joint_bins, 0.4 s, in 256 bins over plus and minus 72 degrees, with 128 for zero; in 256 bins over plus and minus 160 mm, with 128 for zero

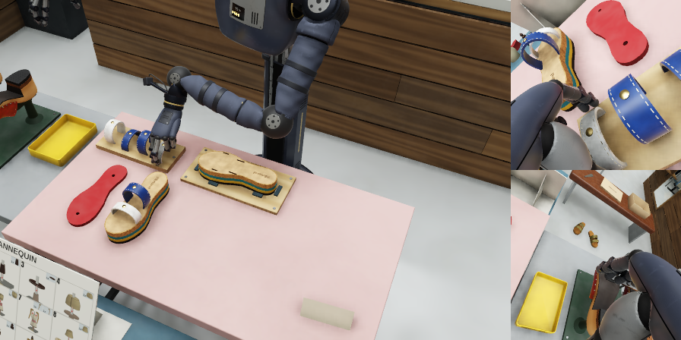R joints 3 110 11 116 95 -61 32, 469 -391 1204, 0 0 -100, 100 0 0, 96, tips 15 -12 123, 21 106 124, 4 106 125, -13 107 122, -28 104 102. L joints 40 4 -76 97 2 -102 86, 455 -60 858, 1 1 -100, -98 -22 -1, 87, tips 15 3 125, 23 -99 126, 6 -100 125, -10 -40 66, -22 -39 60. Torso joints 756. Base. Camera 1164 813 1919, -55 -41 -73, -60 80 1

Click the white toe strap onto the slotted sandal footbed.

128 128 128 128 128 128 128 255 128 128 128 128 128 128 128 128 128 128 128 128 128 128 128 128 128 128 128 128 129 128 199 128 123 128 128 131 128 128 134 128 128 128 128 128 128 128 128 128 128 128
